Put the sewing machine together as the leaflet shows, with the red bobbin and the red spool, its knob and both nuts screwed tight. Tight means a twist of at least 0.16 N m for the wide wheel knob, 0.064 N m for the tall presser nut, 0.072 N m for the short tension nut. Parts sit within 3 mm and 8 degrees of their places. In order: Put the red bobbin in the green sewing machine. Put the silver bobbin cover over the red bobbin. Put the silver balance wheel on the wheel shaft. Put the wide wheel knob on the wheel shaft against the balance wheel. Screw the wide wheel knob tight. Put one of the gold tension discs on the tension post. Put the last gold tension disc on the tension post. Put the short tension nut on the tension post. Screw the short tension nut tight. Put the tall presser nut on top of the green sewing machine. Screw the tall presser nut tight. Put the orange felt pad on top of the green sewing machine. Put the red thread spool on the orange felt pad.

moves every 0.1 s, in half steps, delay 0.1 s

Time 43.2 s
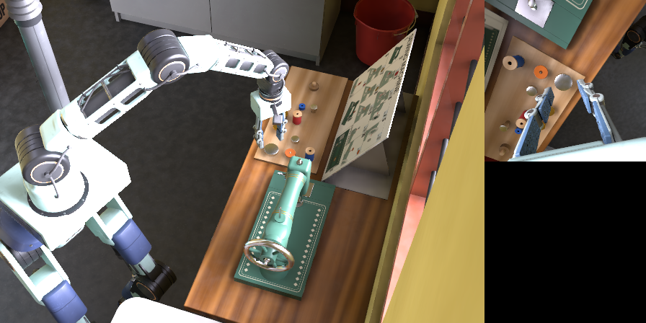C553 R510868550500600499411500455052e451748510

R506546497
R503538500
R500526500
R500512500
hold
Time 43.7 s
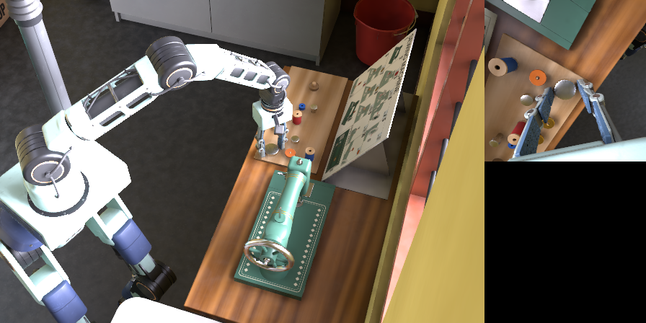C553 R511877549500600499411499455052e453753511

hold
R500498500500500500478
hold
hold
hold
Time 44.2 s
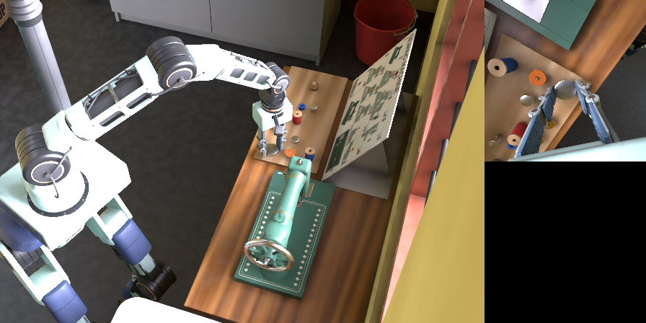C553 R511876549500600499411500455041e453753511

hold
hold
hold
hold
R500482500
R500462500
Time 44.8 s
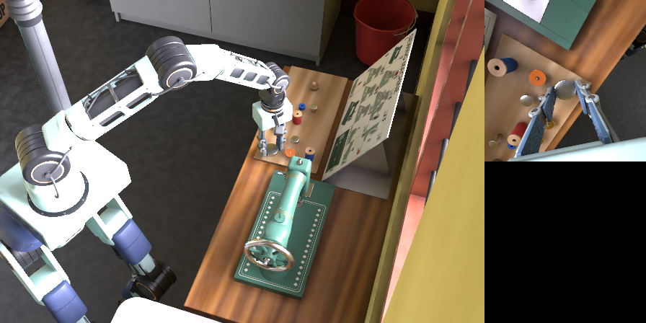C553 R511876549500600499411499455041e453753511

R497438494503500500500
R490424485506500500500
R473428458514502500500
R454444435524504498500
R445456418528504496500
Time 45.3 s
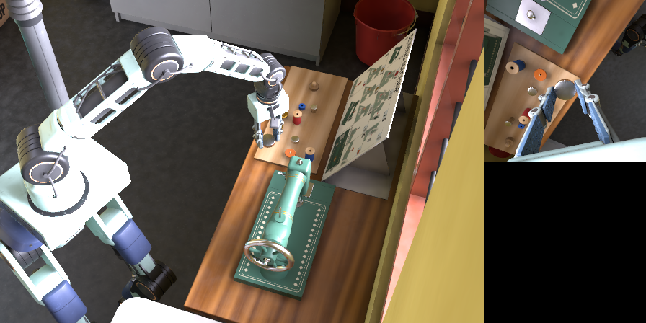C553 R507860544502600507410505456041e448740503

R445460416528504496500e456432377
R449464414528504496500
R455468411530502498500
R459474407531502496500e453476377
R463480399531504496500e449486384
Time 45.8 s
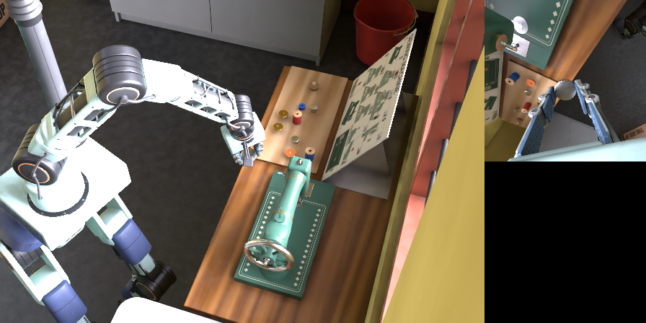C553 R492849518508593536410522463041e432721465

R468484396531504496500e451502380
R472488395531504496500
R474490393532504495500
R472490395532504495500
R472488395530504495500
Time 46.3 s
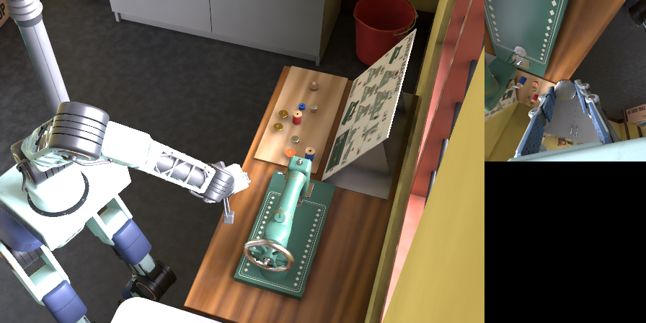C553 R483846490514578560410535476041e417725432

R475490395530504495500
R475490395530504495500
R474490396530504495500
R474490396530504495500
R474492396530502495500
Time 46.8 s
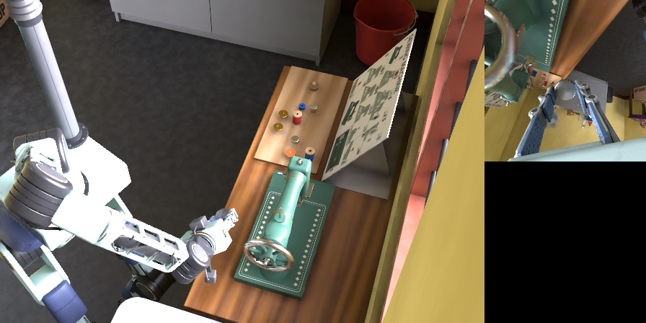C553 R477843464520560577411544489041e404735413

R477492393530502495500
R482490393532504495500
R504492402534506493500
R531498414535506495500e508610453
R564502434535504495500e536622465
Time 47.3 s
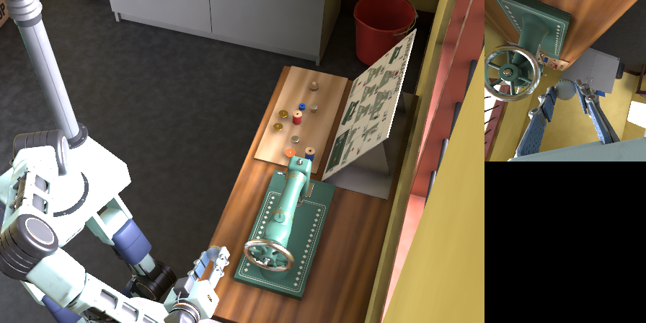C553 R475840434527530591414550508041e396761396

R590506450535504492500
R599508470531506493500e565626495
R597506478530506495500e564622508
R573504495520506496500
R548504510511504497500
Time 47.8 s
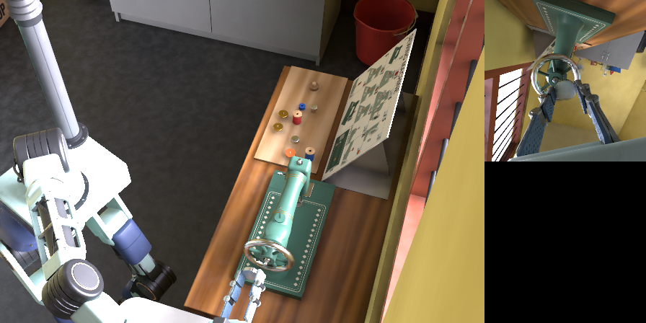C553 R498842425530503595417550525041e412792395

R526500513
R510500507501502501500
R503498503
hold
hold
